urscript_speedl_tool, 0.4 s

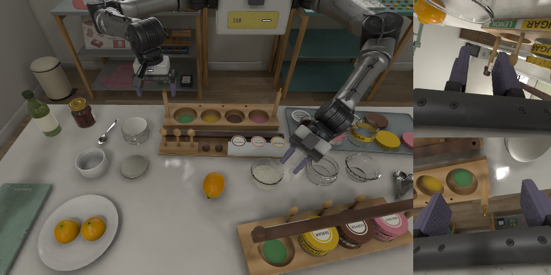R -158 453 616, 0 100 0, -100 0 1, 94. L 228 541 393, -65 56 -51, 69 16 -71, 32. Base. Camera 646, 0 74 68, 100 1 0

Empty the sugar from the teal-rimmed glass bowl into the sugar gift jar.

speedl(in_tool([0.000, 0.000, 0.000, 0.00, 0.00, 0.00]), a=5) # right
rq_move(0) # right
speedl(in_tool([0.037, 0.007, 0.102, 0.00, 0.00, 0.00]), a=5) # left
rq_move(168) # left
set_base([0.000, 0.000, 0.000])
